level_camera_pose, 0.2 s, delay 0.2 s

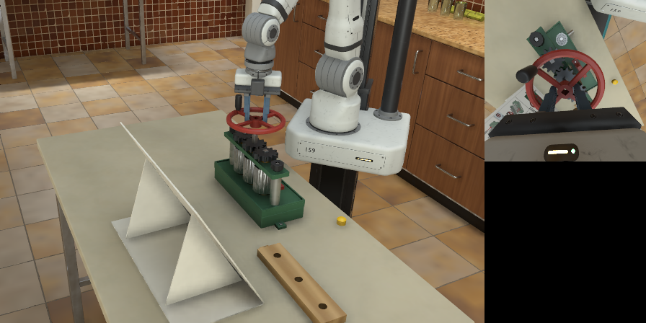R 55 541 1266, 0 100 0, 100 0 -6, 34. Base. Camera 776, 2 47 89, 100 -4 0
R514635566500600500600500494034 B500500500

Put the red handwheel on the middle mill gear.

R514640566500600500600500494000
